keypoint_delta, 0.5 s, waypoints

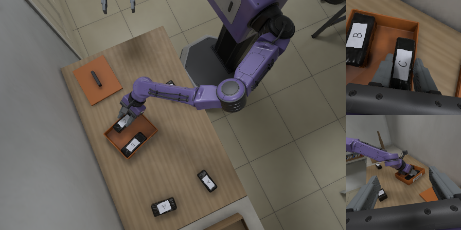R -200 826 561, 7 9 -99, -100 -2 -7, 94. L -207 1056 178, -47 74 -48, -71 0 70, 40. Base. Camera 1118, 0 98 18, 100 0 0

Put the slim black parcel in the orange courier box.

R500500500 L500500500491501510511501490 B500500500
